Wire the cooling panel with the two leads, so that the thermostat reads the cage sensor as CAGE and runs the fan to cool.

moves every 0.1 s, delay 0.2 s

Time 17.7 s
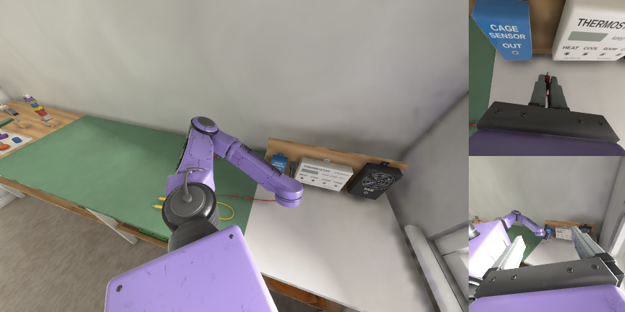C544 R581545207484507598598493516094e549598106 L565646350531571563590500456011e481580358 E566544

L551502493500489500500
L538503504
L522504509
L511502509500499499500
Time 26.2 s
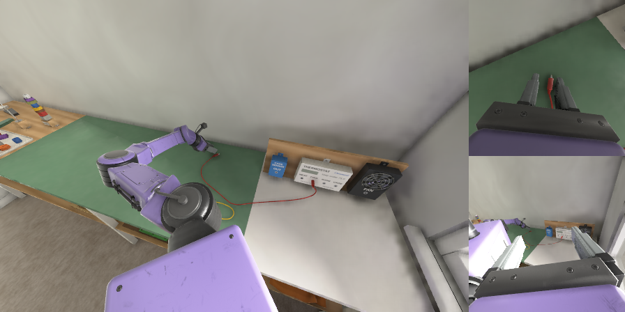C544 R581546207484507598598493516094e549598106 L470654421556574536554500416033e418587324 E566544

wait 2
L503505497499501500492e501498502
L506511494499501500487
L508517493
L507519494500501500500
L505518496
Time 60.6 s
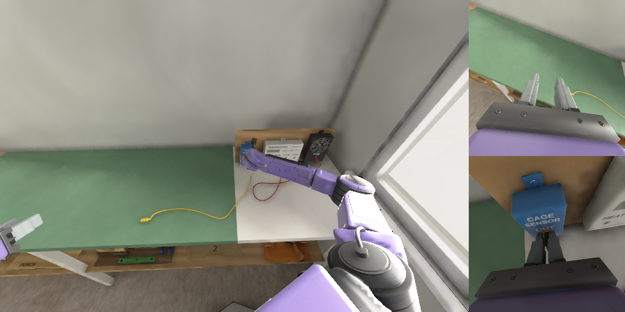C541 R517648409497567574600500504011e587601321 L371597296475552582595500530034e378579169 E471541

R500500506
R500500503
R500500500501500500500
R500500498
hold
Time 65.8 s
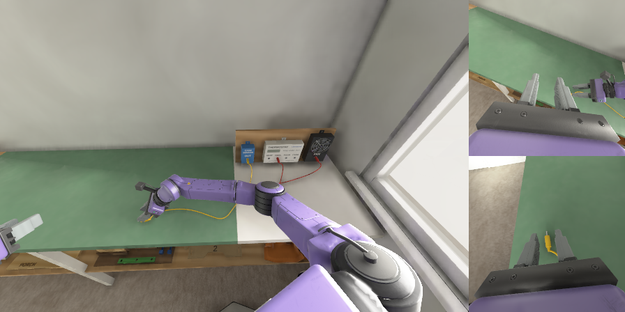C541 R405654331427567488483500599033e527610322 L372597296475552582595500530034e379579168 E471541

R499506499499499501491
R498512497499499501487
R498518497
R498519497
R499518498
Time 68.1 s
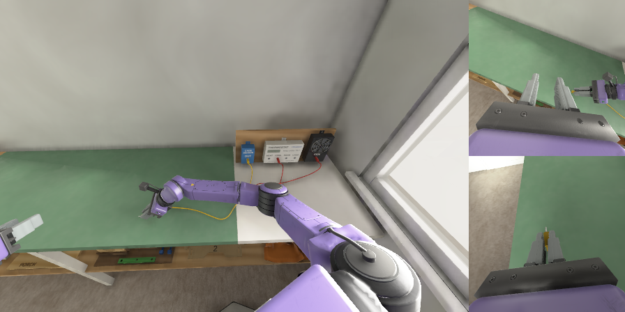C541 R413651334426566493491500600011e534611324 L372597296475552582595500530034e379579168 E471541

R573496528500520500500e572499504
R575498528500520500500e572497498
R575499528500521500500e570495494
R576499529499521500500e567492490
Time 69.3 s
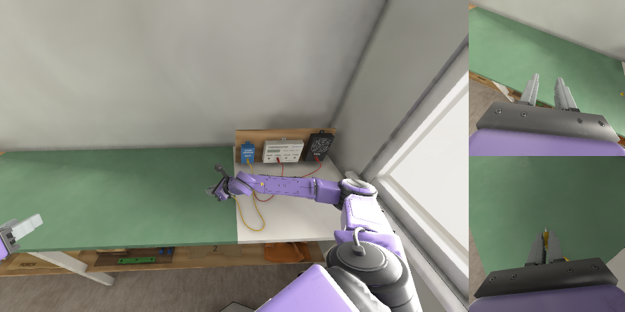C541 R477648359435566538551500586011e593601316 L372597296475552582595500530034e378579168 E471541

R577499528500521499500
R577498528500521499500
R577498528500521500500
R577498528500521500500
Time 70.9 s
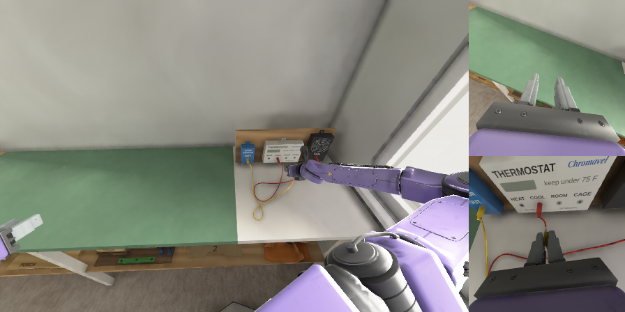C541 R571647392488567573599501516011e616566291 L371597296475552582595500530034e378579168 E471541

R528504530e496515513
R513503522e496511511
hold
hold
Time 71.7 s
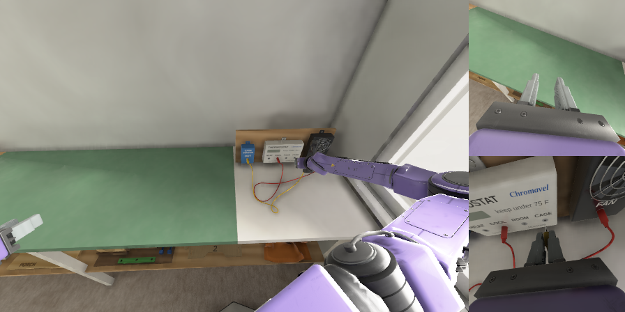C541 R583648402497567574600500505011e615570295 L371597296475552582595500530034e378579168 E471541

R500501503
R500501506500501500500
R500501509
R500501510
R500500509
R500500507
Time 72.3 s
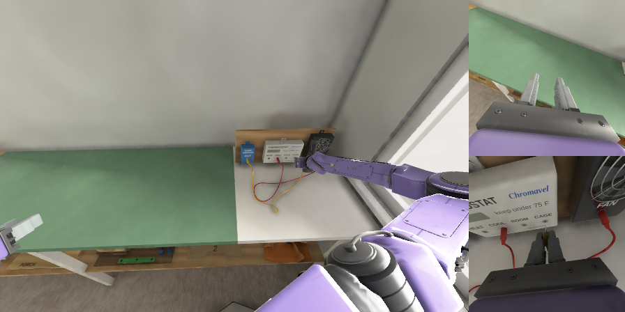C541 R583648404497567574600500504011e614572296 L372597296475552582595500530034e378579168 E471541

R499500506
R499500506
R499500506
R500500505
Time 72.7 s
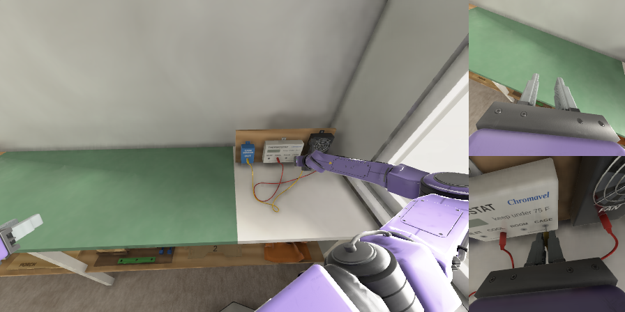C541 R583648406497567574600500504011e614574297 L371597296475552582595500530034e378579168 E471541

R500500504
hold
R500500502501500500500
R500500502
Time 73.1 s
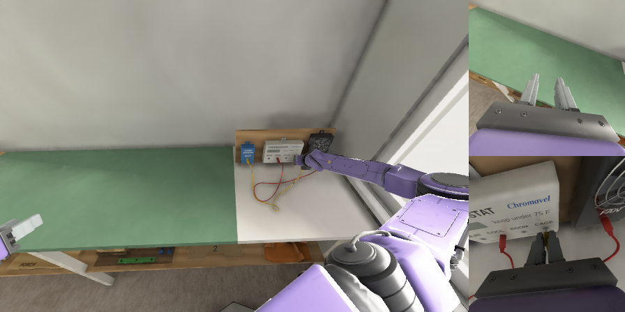C541 R583648408498567574600500504011e614574298 L371597296475552582595500530034e378579168 E471541

hold
hold
hold
R500500505
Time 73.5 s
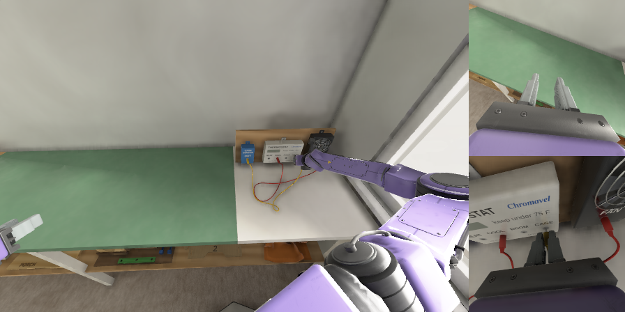C541 R583648408498567574600500504011e614574298 L371597296475552582595500530034e378579168 E471541

R500500508
R500500511
R500500513501500500500
R500501513502500500500
R500501515
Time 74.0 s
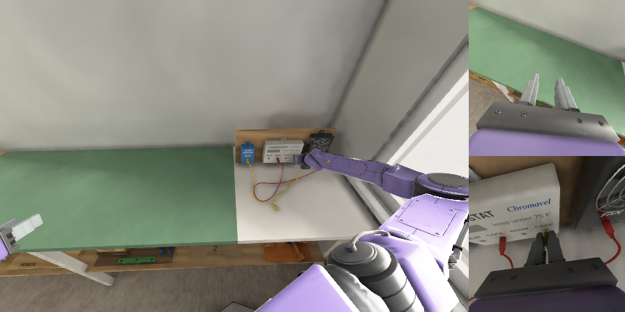C541 R583648409498567574600500504011e613576299 L372597296475552582595500530034e378579169 E471541

hold
hold
hold
hold
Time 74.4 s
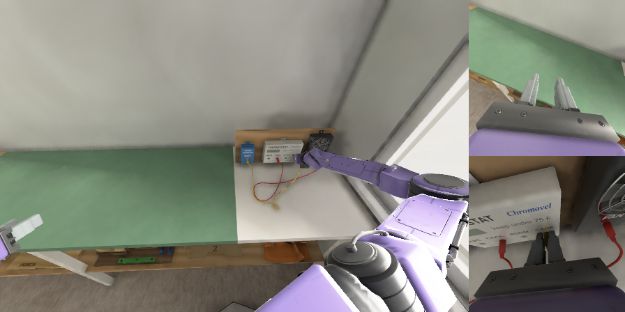C541 R583648411498567574600500503011e613577300 L372597296475552582595500530034e379579169 E471541

R501501505
R501500502501500500500
R501500499
R500500498500500500500
R500500498
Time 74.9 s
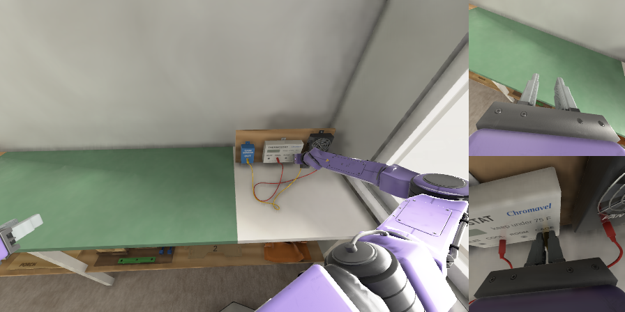C541 R583648410498567574600500503011e613576299 L371597296475552582595500530034e378579168 E471541

R499500498
hold
R500500498 L500500500
hold
R499500498
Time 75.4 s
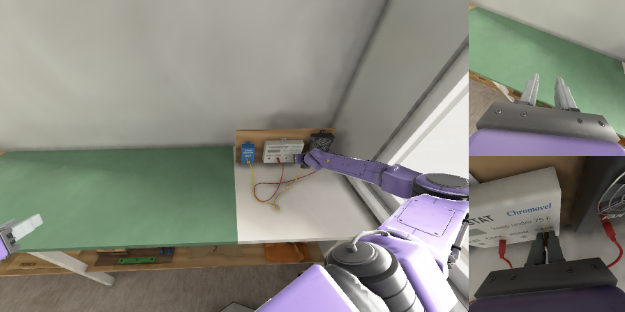C541 R583648410498567574600500503011e613576298 L372597296475552582595500530034e378579168 E471541

hold
hold
R500500497500500500517
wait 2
R500500500
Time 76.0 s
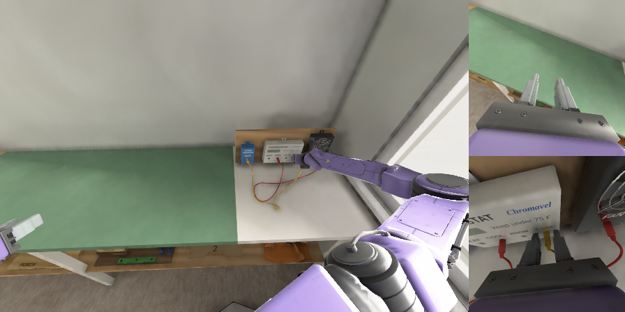C541 R583648410498567575600500503028e613576298 L372597296475552582595500530034e378579168 E471541

L500500500
hold
hold
hold
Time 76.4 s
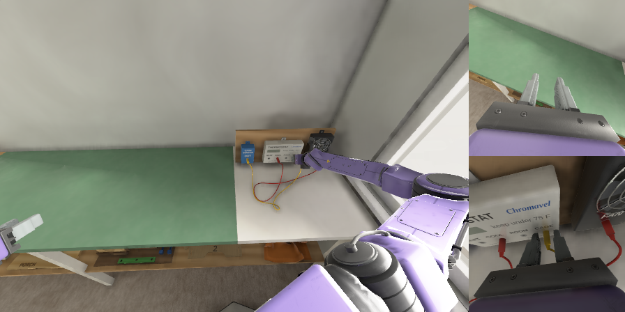C541 R583648410498567574600500503028e613576298 L372597296475552582595500530034e378579168 E471541

R500494493500500500503
R500488486500500500505
R501479474
R502473464
R502469455
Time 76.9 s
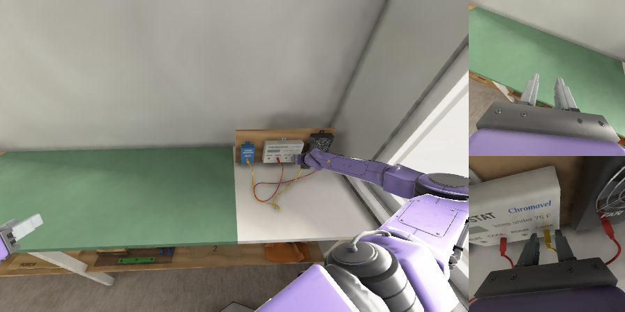C541 R583647407498567575600500503033e614572296 L372597296475552582595500530034e378579168 E471541

R502469449e506454462
R502472447e504456459
R501476448
R501481456
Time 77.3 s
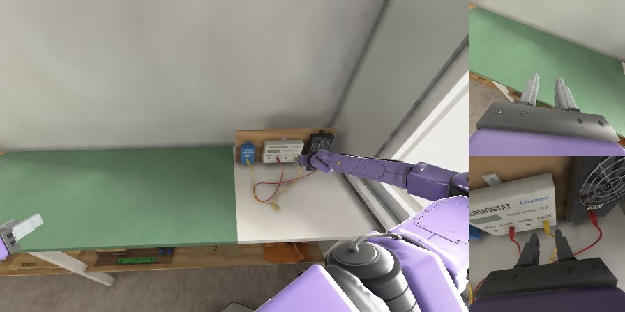C541 R584636392498566575600500503033e617560285 L372597296475552582595500530034e378579168 E471541

R501486466
R501492479
hold
R500499496
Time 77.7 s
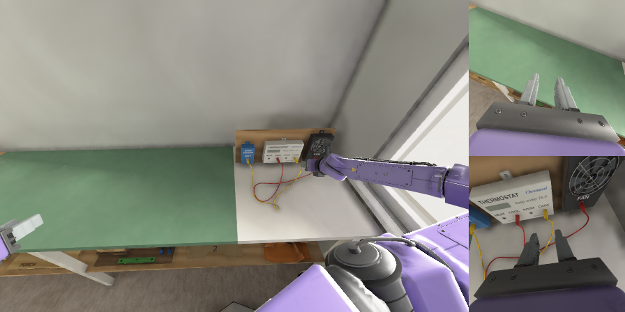C541 R584632381498566575600500503033e617552275 L372597296475552582595500530034e378579168 E471541

hold
hold
hold
hold
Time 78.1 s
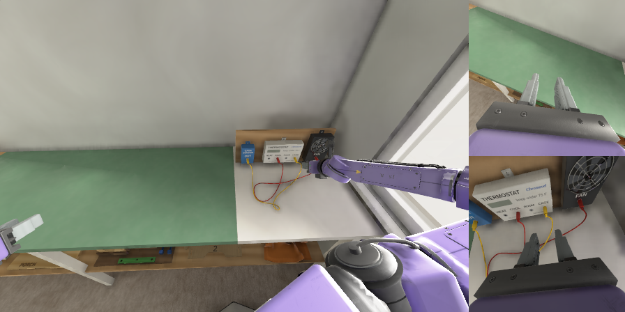C541 R584631380498567574600500503033e617551274 L372597296475552582595500530034e378579168 E471541

hold
hold
hold
hold
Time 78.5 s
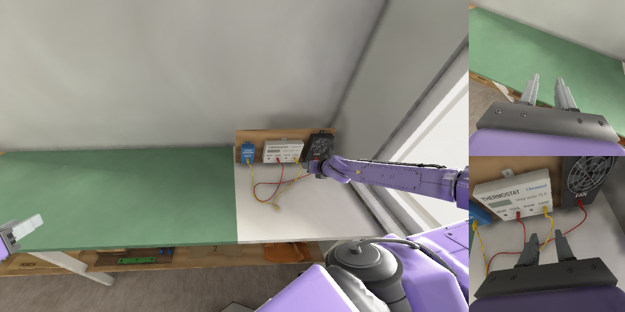C541 R584631380498567574600500503033e617551274 L372597296475552582595500530034e378579168 E471541

hold
hold
hold
hold
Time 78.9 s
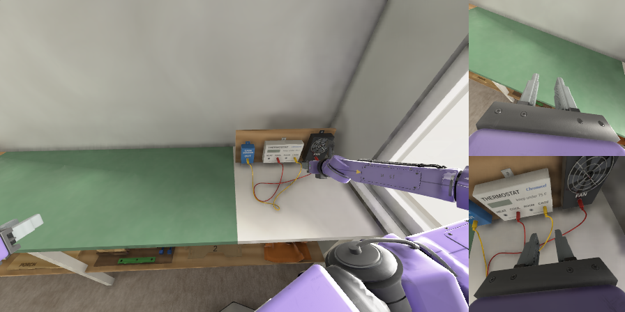C541 R584631380498567574600500503033e617551274 L372597296475552582595500530034e378579168 E471541

done
